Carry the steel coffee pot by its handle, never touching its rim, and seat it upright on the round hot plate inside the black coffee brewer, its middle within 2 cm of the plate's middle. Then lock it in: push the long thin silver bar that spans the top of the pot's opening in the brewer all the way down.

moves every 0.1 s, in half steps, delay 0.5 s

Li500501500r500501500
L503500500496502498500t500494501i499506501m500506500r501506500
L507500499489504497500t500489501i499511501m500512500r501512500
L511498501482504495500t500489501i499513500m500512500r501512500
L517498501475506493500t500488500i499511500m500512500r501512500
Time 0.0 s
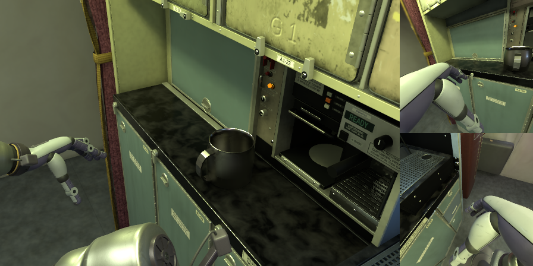C532 R517633319518584551554535423106t516488636i528615637m506616638r482616634 L441633415554583512481526405106t517512636i528385637m506384638r482384634

L520498501469508490500t500489500i499510500m500512500r501512500
L523498501470510487500t500489500i499512500m500512500r501512500
L524498500470510484500t500488500i499511500m500512500r501512500
L524498500471508483500t500489500i499511500m500512500r501512500
L524498500471506480500t500490500i499512500m500512500r501512500
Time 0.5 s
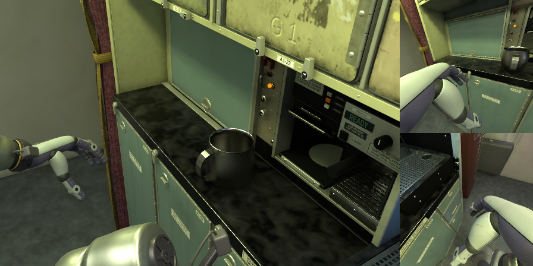C532 R517633319518584551554535423106t516488636i528615637m505616638r482616634 L443633414556583502479517404088t517501637i527398638m505396638r483396634

L524498500474506477500t500491500i499511500m500511500r501510500
L527498500476506476500t500491500i499506500m500505500r500505500
L527500500477504475500t500497499i500504499r500503500
L527502500480502472500t501484496i499511497m500506498
L527502497481502469500t500498500i500501500m500502500
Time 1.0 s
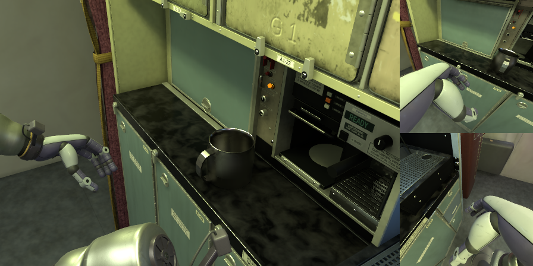C532 R517633319518584551554535423106t516488636i528615637m505616638r482616634 L450632413566571475471493405053t517484637i526414638m506414638r485414634

L530500497482500471500t500492499i500505499m500503499
L530500497483496469500t499505502i500495502m500498501
L528502502486494472500i500497501
L524502500489494475500
L527502497489494475500i500498500
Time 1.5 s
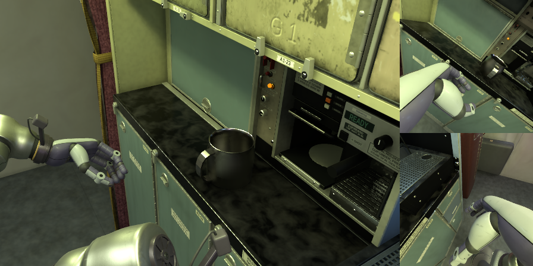C532 R517633319518584551554535423106t516488636i528615637m506616638r482616634 L458631412579545459463481409028t517470635i524428637m506424637r486422634

L531500496490490474500t500501500
L537500496490484474500
L540500497492478475500
L541500498494474478500
L541500498497472484500
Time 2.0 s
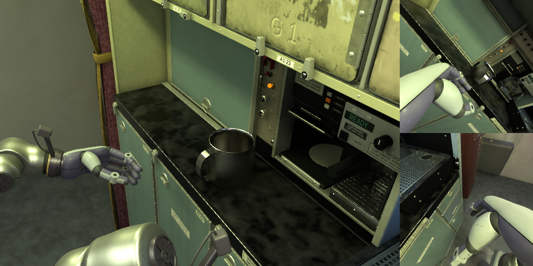C532 R517633319518584551554535423106t516488636i528615637m506616638r482616634 L466630412589517457461479410032t516473637i525424638m506423638r486422634

L538500498498470489500
L537498499499468493500
L534498499497466497500
L530498500499468501500
L530498500500468503500
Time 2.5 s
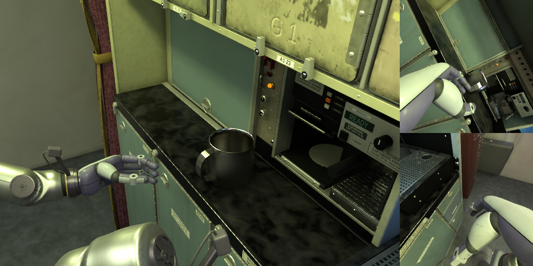C532 R517633319518584551554535423106t516488636i528615637m505616638r482616634 L477629412596493474473481406034t516473637i525423638m505423638r486422634

L528498502498468504500
L527498500498468504500
L523498501497468505500
L521498500496470504500
L517498501496476504500
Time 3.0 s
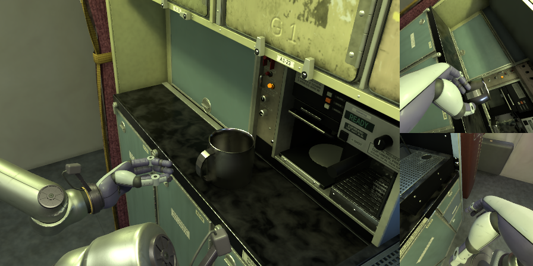C532 R517633319518584550554535423106t516488636i528615637m505616638r482616634 L486628413599490504502481402034t516474637i525423638m505423638r486422634

L514498501496482504500
L507498502499488501500
L506500500500496500500
hold
hold
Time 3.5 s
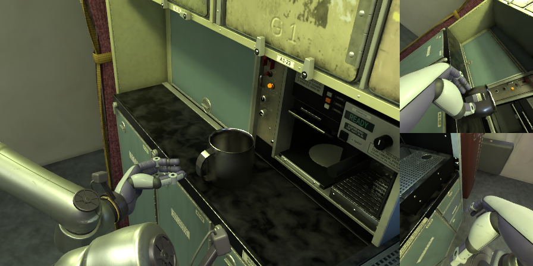C532 R517633319518584550554535423106t516488636i528615637m506616638r482616634 L492628415594495534532479408034t516474637i525423638m505423638r486422634

L500500500500500500500
hold
L501500501
L511498509
L523498517
L533498522
L537498523500498500500
L537498521
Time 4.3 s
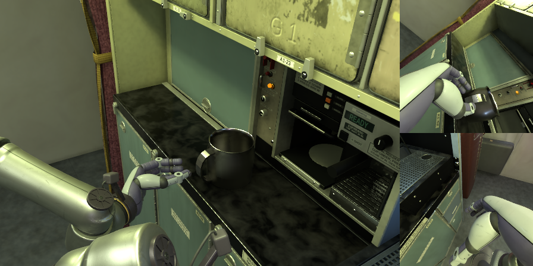C532 R517633319518584551554535423106t516488636i528615637m505616638r482616634 L494627415591497540539478411034t516474637i525423638m506423638r486422634

L534498518
L530498513
L528498510
L517500507
L505500503
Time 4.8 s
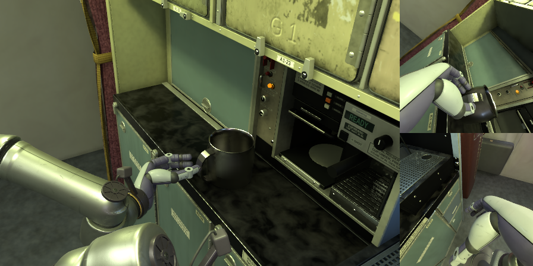C532 R517633319518584551554535423106t516488636i528615637m505616638r482616634 L500627420591497541539478411034t516474637i525423638m505423638r486422634

hold
Lt500497500i500503500m500502500r500503500
Lt500494500i499505500m500505500r500505500
Li499505500m500505500r500505500
Lt500495500i499505500m500505500r500505500
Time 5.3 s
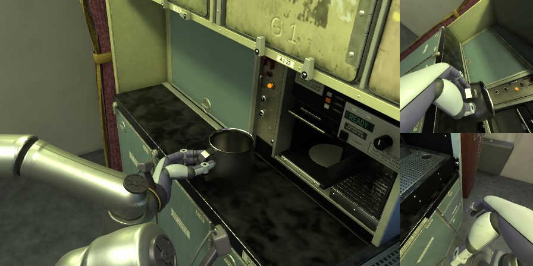C532 R517633319518584551554535423106t516488636i528615637m506616638r482616634 L508627423591497541539478411034t516474637i525423638m505423638r486422634

Lt500496500i499505500m500505500r500505500
Lt500496500i499505500m500506500r500505500
Lt500496500i499506500m500506500r500505500
Lt500495500i499506500m500506500r500505500
Lt500495500i499506500m500506500r500505500
Lt500495500i499506500m500506500r500505500
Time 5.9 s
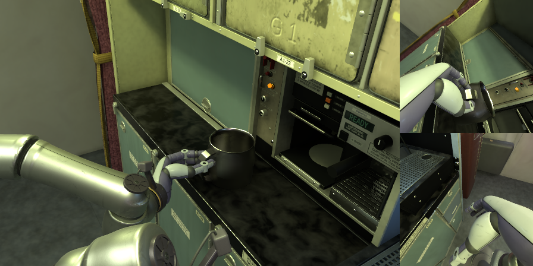C532 R517633319518584551554535423106t516488636i528615637m505616638r482616634 L508627423591497541539478411023t516468637i524429638m505428638r486428634

Lt500495500i499506500m500506500r500505500
Lt500495500i500505500m500505500r500505500
Lt500495500r500505500
Lt500495498i500504498m500501499r501506500
Lt502481492i499512495m500504497r500503499
